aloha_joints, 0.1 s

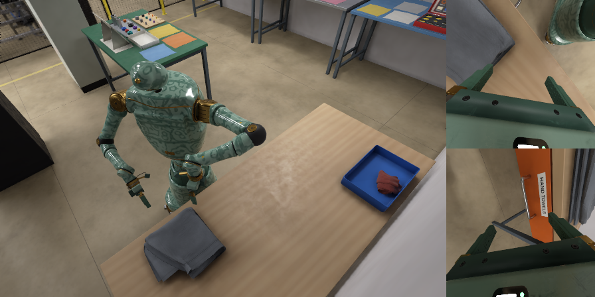R joints 28 35 -55 112 48 -56 -72, 432 -48 779, 41 57 -71, 41 58 70, 110. L joints 122 60 -126 132 109 -84 2, 383 264 941, 7 2 -100, -100 3 -7, 110. Torso joints 308. Base. Camera 948 606 1975, -62 -22 -75, -26 96 -6
[2.134, 1.055, -2.200, 2.300, 1.898, -1.465, 0.027, 1.00, 0.480, 0.611, -0.968, 1.952, 0.831, -0.979, -1.254, 1.00, 0.308, 0.000, 0.000, 0.000]

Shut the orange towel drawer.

[2.134, 1.055, -2.200, 2.300, 1.898, -1.466, 0.028, 1.00, 0.468, 0.657, -0.960, 2.002, 0.847, -0.983, -1.244, 1.00, 0.308, 0.000, 0.000, 0.001]
